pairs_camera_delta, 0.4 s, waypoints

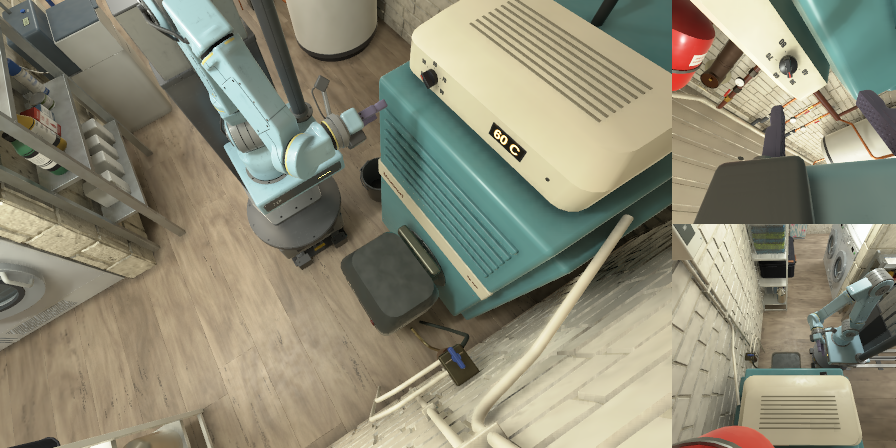R 88 -236 645, 85 -52 9, -13 -3 99, 72. Base. Camera 1507, -14 -39 -91

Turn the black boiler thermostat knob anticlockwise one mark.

done
